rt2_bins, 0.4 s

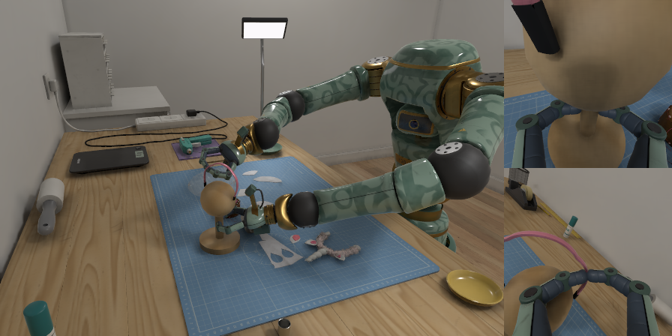R 626 70 906, 87 47 -17, 47 -67 57, 0, tips 0 -5 85, 0 4 85. L 612 87 801, 88 -42 -21, -43 -90 0, 11, tips 0 12 85, 0 -9 85. Camera 750 656 1160, -32 -86 -39, -94 35 0

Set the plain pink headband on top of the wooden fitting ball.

0 130 125 122 136 135 128 255 128 128 128 128 128 128 128 128 128 128 128 128 255 128 128 128 128 128 128
